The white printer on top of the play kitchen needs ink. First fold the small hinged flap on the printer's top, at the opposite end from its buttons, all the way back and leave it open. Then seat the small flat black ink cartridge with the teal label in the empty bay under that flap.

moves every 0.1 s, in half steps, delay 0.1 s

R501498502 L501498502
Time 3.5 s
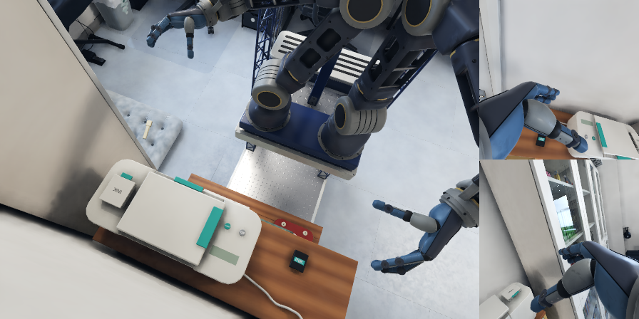C566 R461629382470535411405481524081t513490603i518589604m503590605r489590602e567594384 L560619270409537517505470595081t513510603i518411604m503411605r489410602e592585367

Lm500501500
Li498500500m500516499r500509501
Li496500500m500537488r500536496
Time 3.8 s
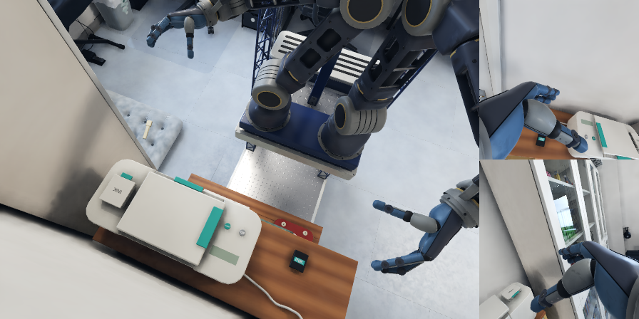C566 R461629382470535411405481524081t513490603i518589604m503590605r489590602e567594384 L560619270409537517505469595081t513510603i518411604m503411605r489410602e592585367

Li496500500m501547468r502554473
Li497500500m502536463r502545457
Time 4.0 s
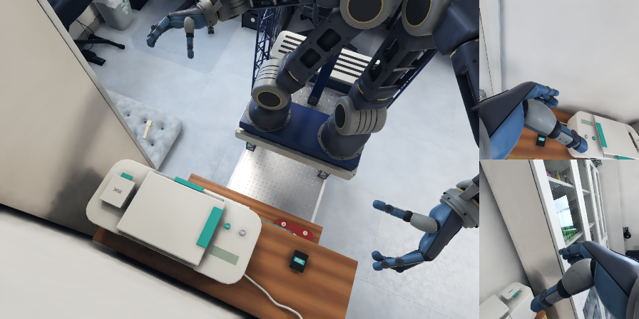C566 R461628382470535411405481524081t513490603i518589604m503590605r489590602e567594384 L560619270409537517505469595074t513510603i515411604m503437600r489433602e592585367

Lm502517472r502522461
hold
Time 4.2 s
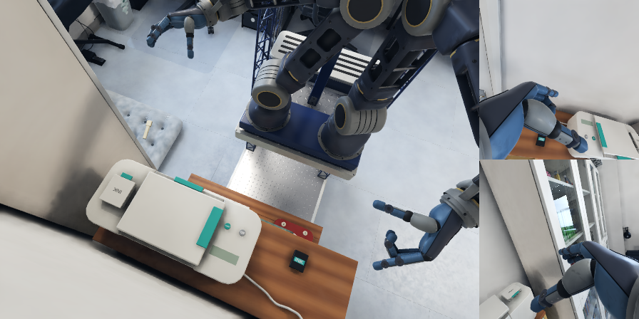C566 R461628382470535411405481524081t513490603i518589604m503590605r489590602e567594384 L560619270409537517505469595062t513510603i513411604m505461573r491466570e592585367

Lm500502494
Lt500499500i500501500m500500496r500499496
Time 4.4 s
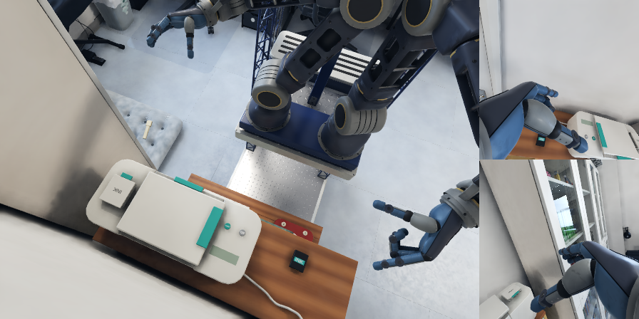C566 R461628382470535411405481524081t513490603i518589604m503590605r489590602e567594384 L560619270409537517505469595061t513510603i513411604m505463566r491467559e592585367

R496500497501500502500 L499504503501498497500t500488501i500511501
R489500488503498505500 L497512502504494491500t500486501i500514501
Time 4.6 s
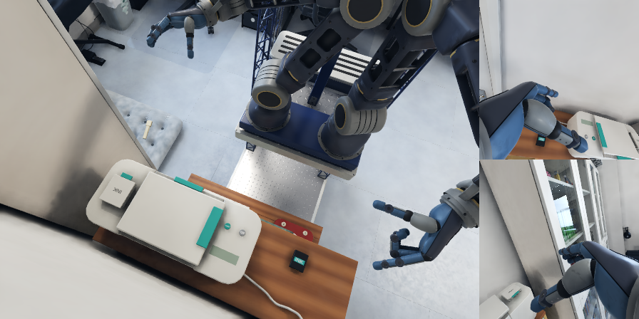C566 R460629381470535411405481524081t513490603i518589604m503590605r489590602e567594384 L560619270409538516504469595056t513508604i513415605m505463563r491466557e592585367

R479498475505494509500 L491524500506490483500t500486501i500514501
R470496462508492514500 L486534499509486475500t500494501i500506501m500500499r500500499
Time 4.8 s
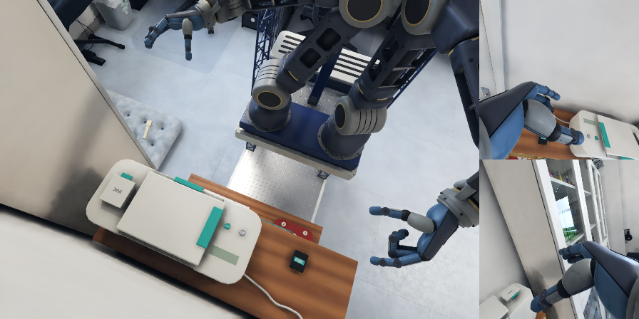C566 R459629380471535411405478523081t513490603i518589604m503590605r489590602e567594385 L560621269410541515500467595044t513499604i513423605m505463563r491466556e592585368

R461496451510492517500 L485540497510484469500t500484500i500516500m500500497r500500497
R457496444511492519500 L485542497512482468500t500494500i500505500m500500499r500500499
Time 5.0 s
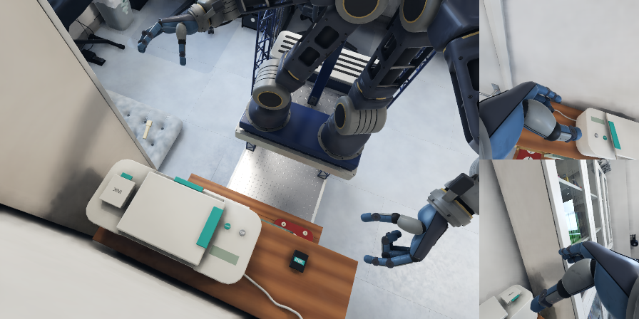C566 R455628375471537411406472519081t513490603i518589604m503590605r489590602e564592387 L558625269414550512492464593038t513495605i513427606m505463562r491466556e592585369

R456498442513492520500 L483544498512482468500t501486498i501513498m500500498r500500498
R458500441513490520500 L483544498512482468500t500505500i500493500m500500502r500500501
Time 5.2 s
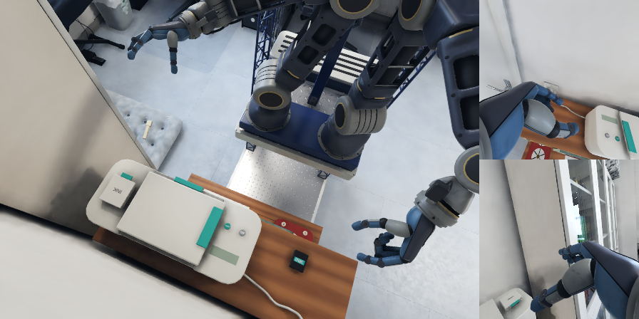C566 R450628368471539412407465515081t513490603i518589604m503590605r489590602e560591388 L557630268420559508481462590026t513487605i513435606m505463561r491466554e591585370

R460502442512490521500 L484544495512482468500
R462506445513490523500 L484544495514482467500t499509500
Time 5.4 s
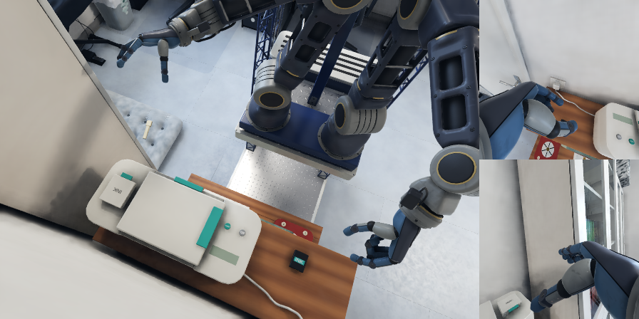C566 R446629362472541413410458509081t513490603i518589604m503590605r489590602e555589390 L555636268427568506471460587025t513487605i513434605m505463561r491466554e590585369

R467508450513490523500 L484544495513482465500
R473512451512490521500 L484544495511482466500
